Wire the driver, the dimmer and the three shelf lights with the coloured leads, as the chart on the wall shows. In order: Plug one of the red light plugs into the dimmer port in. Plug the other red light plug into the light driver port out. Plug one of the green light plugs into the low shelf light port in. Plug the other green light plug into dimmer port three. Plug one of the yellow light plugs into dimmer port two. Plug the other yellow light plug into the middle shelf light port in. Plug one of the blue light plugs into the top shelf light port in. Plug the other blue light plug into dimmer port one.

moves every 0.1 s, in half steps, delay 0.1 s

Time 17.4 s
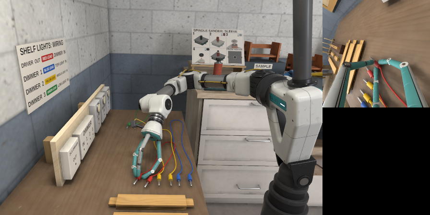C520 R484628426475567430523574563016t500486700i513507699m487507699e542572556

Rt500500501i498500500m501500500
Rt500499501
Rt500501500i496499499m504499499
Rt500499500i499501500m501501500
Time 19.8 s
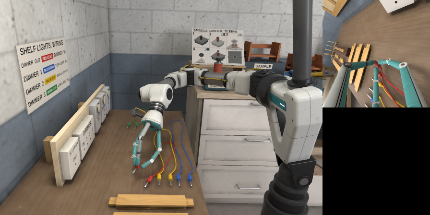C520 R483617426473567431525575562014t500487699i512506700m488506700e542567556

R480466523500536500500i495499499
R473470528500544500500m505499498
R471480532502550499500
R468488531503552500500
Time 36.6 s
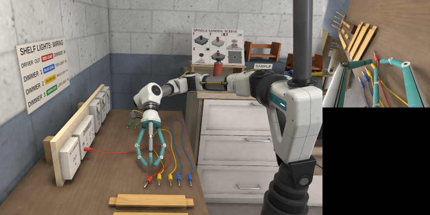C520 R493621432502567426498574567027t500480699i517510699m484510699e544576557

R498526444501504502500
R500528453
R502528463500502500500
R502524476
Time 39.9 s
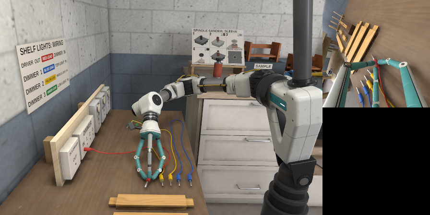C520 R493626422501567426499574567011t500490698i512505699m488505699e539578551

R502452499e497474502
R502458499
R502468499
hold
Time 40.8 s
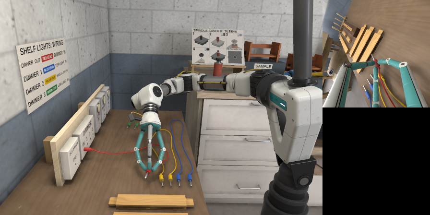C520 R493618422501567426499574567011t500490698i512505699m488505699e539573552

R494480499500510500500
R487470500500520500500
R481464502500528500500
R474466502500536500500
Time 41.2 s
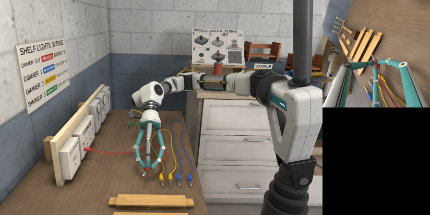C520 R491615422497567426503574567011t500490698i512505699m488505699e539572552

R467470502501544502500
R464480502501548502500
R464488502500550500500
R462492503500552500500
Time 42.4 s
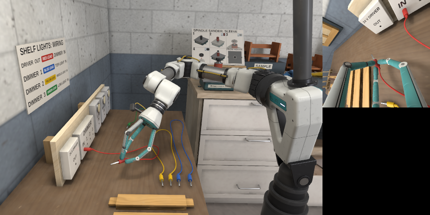C520 R469612425445567451550574545011t500490698i512504699m488505699e533553546

R456494498500554500500e463488438
R454496499500554500500e463490435
R456500498501552502500e464494432
R452510499501546502500e466502435
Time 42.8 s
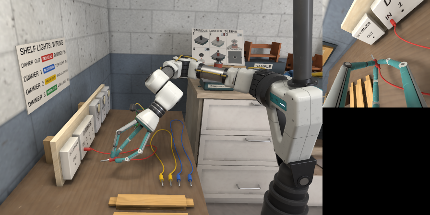C520 R462611426435567466560574531011t500490698i512504699m488505699e529551539

R450520497501540502500
R453528498501528502500
R460530497
R473524498
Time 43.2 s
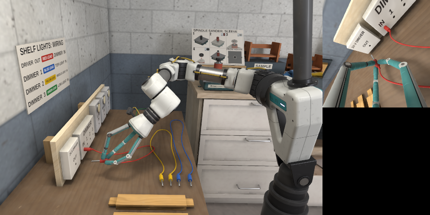C520 R454615427429567479565574519011t500490698i512504699m488505699e524552529

R484516499
R492508499
hold
hold
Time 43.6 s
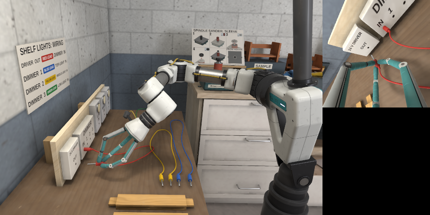C520 R451617427428567481565574518011t500490698i512504699m488505699e523554527

hold
R499498498498502501500
R493498498498504501500
R486498498498508501500
R479498498500510500500
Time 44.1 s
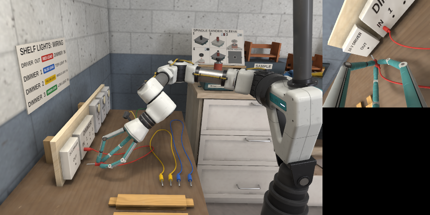C520 R450618427428567482565575516011t500490698i512504699m488505699e523555527

R473498498501512502500
R469498498501512502500
R470498497
R475498496
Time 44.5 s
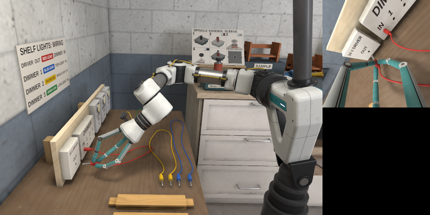C520 R445618428427566486565575513011t500490698i512504699m488505699e521555523

R479498498
R482498499
R483498498
R484498499e499498496
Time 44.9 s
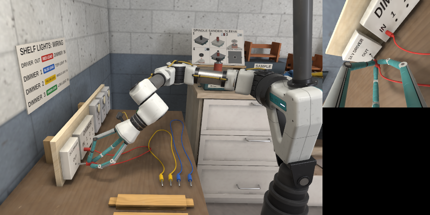C520 R442618428426566487565575512011t500490698i512504699m488505699e521556522

R484498499
R483496498
R483496498
R485496496
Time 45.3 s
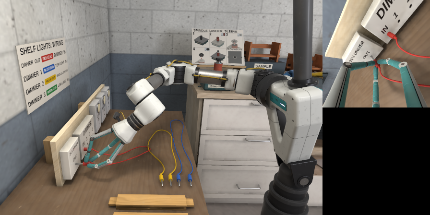C520 R439618428426566487565575512011t500490698i512504699m488505699e521555521

R488498497
R489496498
hold
Rm506498498
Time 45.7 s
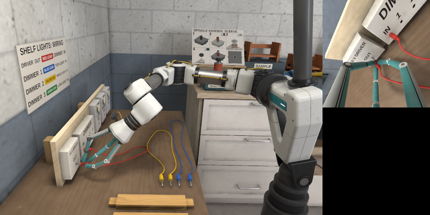C520 R438618428426566487565575512011t500490698i511505699m488505699e520555521

hold
R499498498
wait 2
Rt500499500m505499498
Rt500497501i499500500m502501500
Rt500493502i503503501m498503501
Rt500493502i504503501m497504501
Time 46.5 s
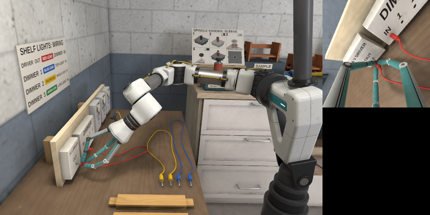C520 R437618428426566487565575512013t500488698i511506699m488506699e520555521

Ri504503501m497503501
Rm498502500
Ri501501500
hold
R504498499500502503500
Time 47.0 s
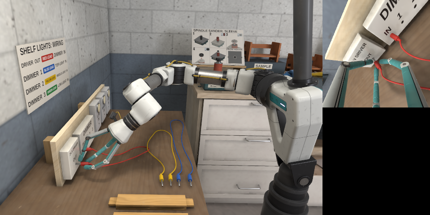C520 R437618428426566487565575512023t500482700i516509700m484509700e520555521

R509500498499504506500
R515504496498510511500
R521508494497516520500
R525510494496520525500
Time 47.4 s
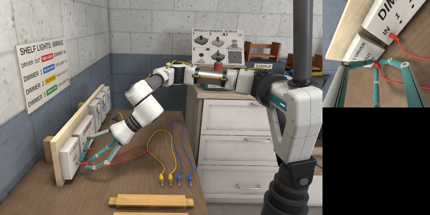C520 R438618428423563489562578509023t500482700i515509700m484509700e520556520

R530510493497522530500
R527510492496520528500
R524508492498518524500
R516504495499514518500
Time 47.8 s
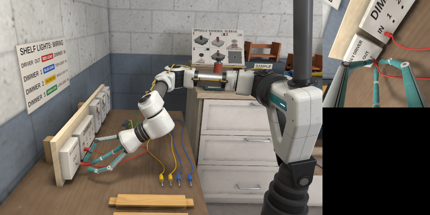C520 R441619428415552496552585503023t500482700i515509700m484509700e519559517

hold
hold
hold
hold
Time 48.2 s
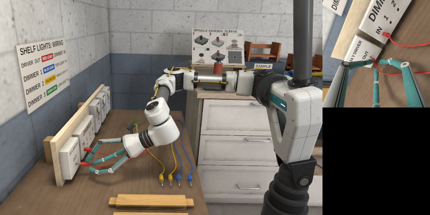C520 R442619428412547500547588500023t500482700i515509700m484509700e518561513

hold
Rt500506500i495497500m504497500
hold
Rt500506500m504497500
Rt500501500i495497500m505497500
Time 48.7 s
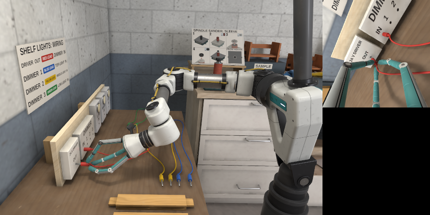C520 R442620428412547500547588500014t500487700i511507700m488507700e518561513

Ri495497500m505498500
Rt500500499m505498500
Ri499499499m505497499
Rm506497499
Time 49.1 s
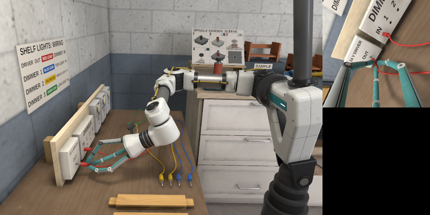C520 R442620428412547500547588500009t500486700i508505700m491505700e518561513

R500496497
R499494498i499500500m506497500
R493492498
R486490498m502499499
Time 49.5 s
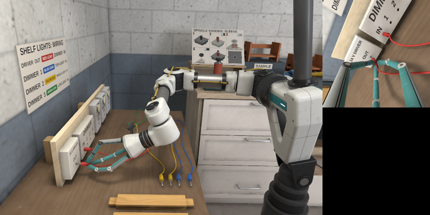C520 R442619427412547500547588500008t500486699i510505700m494503701e518561513

R480490497t500505498i493496497m508496496e499492498
R477492500t500509497i487493495m512493494
R474494499
R473496500
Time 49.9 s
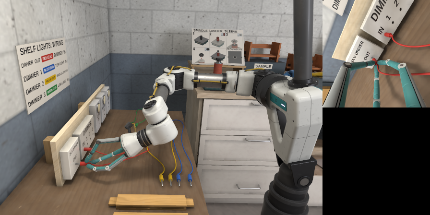C520 R440619427412547500547588500006t500489698i509506700m495505700e518560513

R473496500
R471494502
R471496502
R474496502
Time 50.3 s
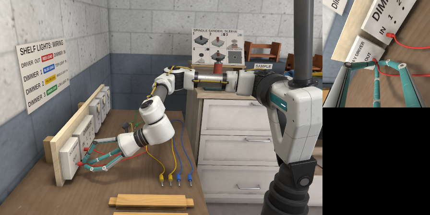C520 R438619427412548500548588500006t500491698i508507700m495506700e518560512

R484496502
R497496502
R502496503
R507496502
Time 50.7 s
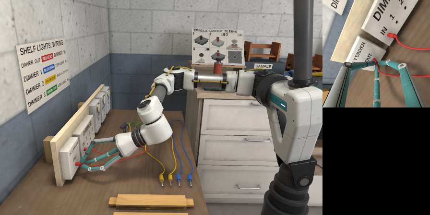C520 R436619427412547500547588500006t500491698i508507700m495506700e518560512

R507496502
hold
R506496501
hold
hold
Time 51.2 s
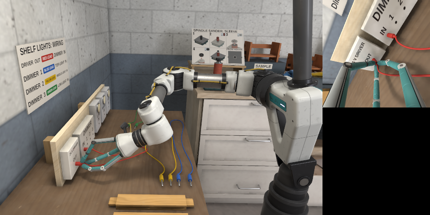C520 R437619427412547500547588500006t500490698i508506700m494504700e518560512

Rt500505498i491493495m510493495
Rt500499500i498498498m502498498
Rt500493501i506502499m492503499
Rt500492501i508504500m489505500
Rt500492501i509505501m489506500
Rt500497500i505503500m494504500
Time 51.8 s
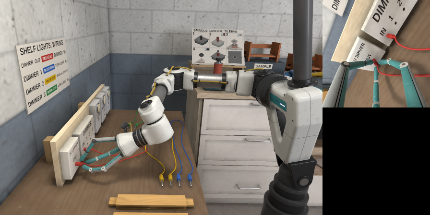C520 R437618427412547500547588500021t500482699i514508699m486508699e518560513

Rt500499500m499501500
hold
R506492498500500497500
R512482499501500494500i499500500
R521468504500498490500
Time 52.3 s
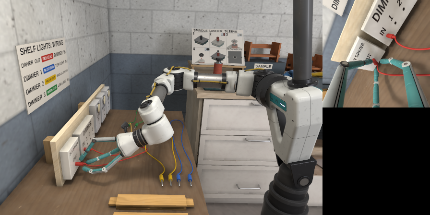C520 R437618427412547500547588500027t500480699i517510699m483510700e518560513

R532452516501494484500
R540446543501486482500e524456575
R543446580502474479500e546454628
R543458613503464480500e572464669
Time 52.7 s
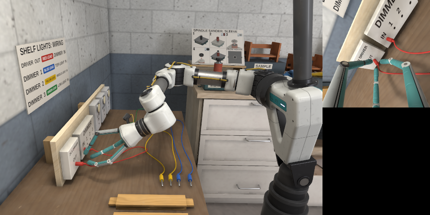C520 R443612432417555496555583504026t500480699i516510699m483510700e521554522

R538470634502458483500e596478691
R534482645503454488500e616492691
R528490647503452490500e630502683
R525494649501450492500e639510665
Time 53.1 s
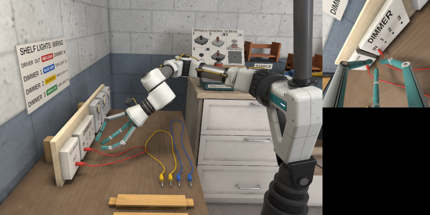C520 R448609450423561481559579516026t500480699i516510699m483510700e531551543

R522496649501450494500e641516641
R519496648501450494500
R517494650500450497500
R515496649500450497500
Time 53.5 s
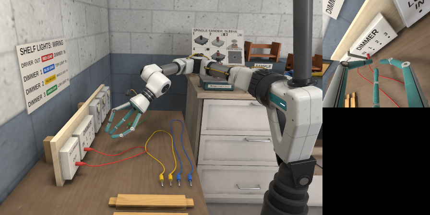C520 R452609471434565463556576532026t500480699i516510699m483510700e552552566

R513498650500450500500
R513496650500450500500
R515494649500450500500
R516496648500448500500
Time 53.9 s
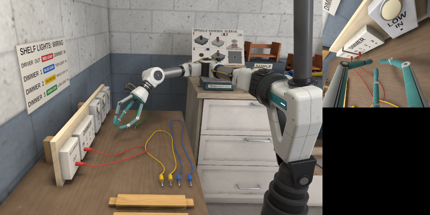C520 R455610497448567446547575548026t500480699i516510699m483510700e572561578

R517496645498448501500
R518498644500448503500
R518502644500450503500e480512493
R517508642501450502500
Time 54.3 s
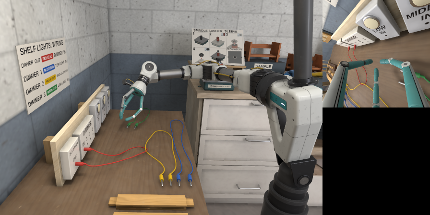C520 R459610519464566434532575558026t500480699i516510699m483510700e574564579

R515516644500450500500
R514524632500454500500
R515534614500460500500
R513536588503468500500
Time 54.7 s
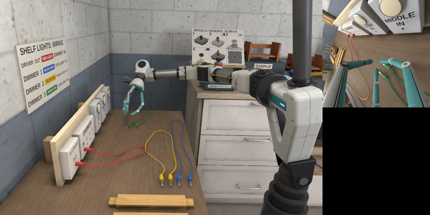C520 R462614540481566427517575564026t500480699i516510699m483510700e565566575

R511534562503476500500
R507526540503484500500
R508520524502490499500
R505512514
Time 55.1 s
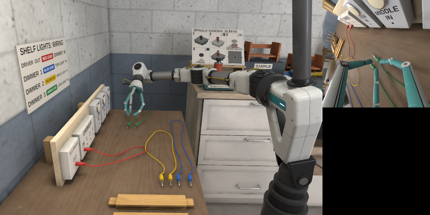C520 R463618548488566426510575566026t500480699i516510699m483510700e558568571

hold
hold
hold
hold
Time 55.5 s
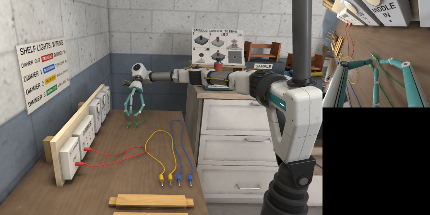C520 R464620549490567426509575566026t500480699i516510699m483510700e556569569

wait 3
R505498496
hold
hold
R505496496
hold
hold
R504498489
R503502480
R500506467501498502500
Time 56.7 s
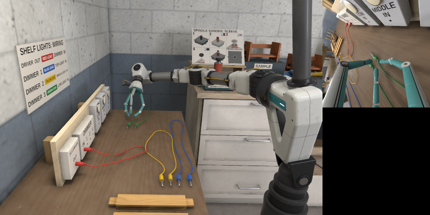C520 R464620549490567426509575566026t500480699i516510699m483510700e557569569

R498512454
R496518445
R497524442
R497526452500500500500
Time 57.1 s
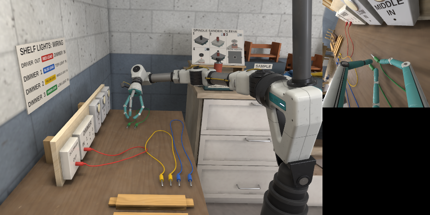C520 R463623542490567426509574567026t500480699i516510699m483510700e558570570

R498526464
R499522476
R501518484
R502512489
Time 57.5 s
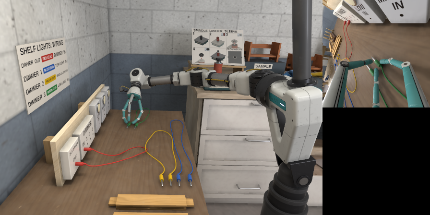C520 R462627537490567426509574566026t500480699i516510699m483510700e558572570

R502508493
hold
Ri501501501
Rm500502500
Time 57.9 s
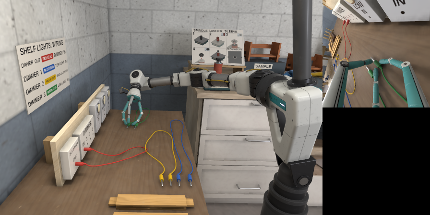C520 R462628537490567426509574566025t500480699i516509699m484508699e558572570

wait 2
Rt500504500i497499501m504500501
hold
Rt500504500i496499500m504499500
hold
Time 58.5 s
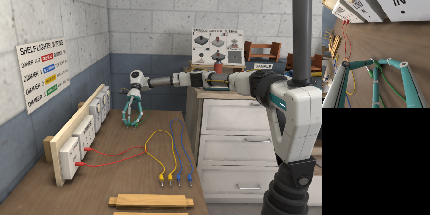C520 R462628536490567426509574566017t500484699i513506699m487506699e558572570

Rt500505499i492497498m507497498
Rm507497498
Rt500505499i493497498m507497498
Rm507498498
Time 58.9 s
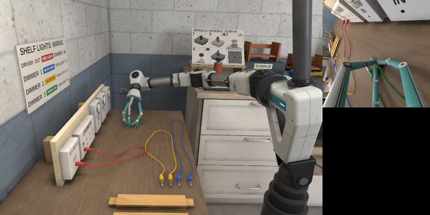C520 R462629536490567426509574566011t500489699i511505699m488505699e558572570

Rt500502499
Rt500501499
R503496498i494499498m506499498
Ri493499498m507498498
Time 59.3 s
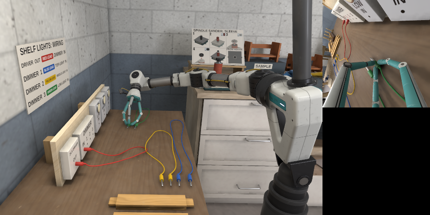C520 R462629536490567426509574566011t500489698i511504699m488505699e558572570

hold
R503494498
R503490498
R503486498
